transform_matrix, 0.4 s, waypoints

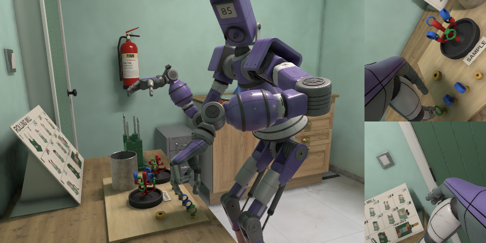R 527 -214 1079, 47 74 -49, 88 -45 16, 96, tips 15 -12 123, 21 106 124, 4 106 125, -13 107 122. L 508 473 879, 0 40 -92, -100 1 1, 15, tips 15 -26 124, 16 -67 126, 6 -44 74, -10 -40 66. Base. Camera 707 1115 1224, -28 -94 -22, -96 29 -3
right matrix: 0.102 0.878 0.468 0.527 0.504 -0.451 0.736 -0.214 0.857 0.161 -0.489 1.079; gripper: 0.096; thumb: 0.015 -0.012 0.123; index: 0.021 0.106 0.124; middle: 0.004 0.106 0.125; ring: -0.013 0.107 0.122
left matrix: -0.018 -1.000 -0.003 0.508 -0.917 0.015 0.398 0.473 -0.398 0.010 -0.917 0.879; gripper: 0.015; thumb: 0.015 -0.026 0.124; index: 0.016 -0.067 0.126; middle: 0.006 -0.044 0.074; ring: -0.010 -0.040 0.066
base: 0.000 0.000 0.000

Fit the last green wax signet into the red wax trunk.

right matrix: 0.102 0.878 0.468 0.528 0.504 -0.451 0.736 -0.214 0.857 0.161 -0.489 1.079
left matrix: 0.000 -1.000 -0.001 0.505 -0.913 0.000 0.409 0.486 -0.409 0.000 -0.913 0.874; gripper: 0.014; index: 0.015 -0.068 0.126
